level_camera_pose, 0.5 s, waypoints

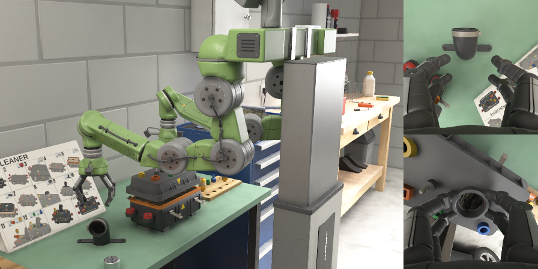R -121 503 1635, -1 100 1, 10 -1 100, 39, tips 19 -27 145, 18 28 146, -18 30 146, -18 -29 146. L -343 552 1418, 0 100 1, -100 0 -1, 65, tips 18 40 147, 18 -41 147, -18 -41 147, -18 40 147. Base. Camera 1480, 0 23 97, 100 -1 0
R470626659499600501510499600039t500500500i500500500m500500500r500500500 L414638605500600501400500499065t500500500i500500500m500500500r500500500 B500500500

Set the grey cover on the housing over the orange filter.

R471627657500600500509500600024t499537481i500448468m500446468r500554468
